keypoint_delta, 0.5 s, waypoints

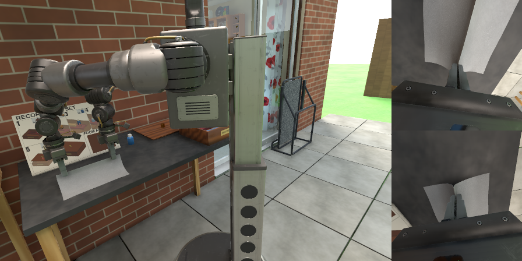R -410 426 874, -1 100 0, 64 0 -77, 2. L -567 426 750, -1 100 0, 63 1 -78, 2. Base. Camera 491, -2 35 94, 100 7 0

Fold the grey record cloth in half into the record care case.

R500374501498499504504499497 L499374501505499496499500503 B500500500
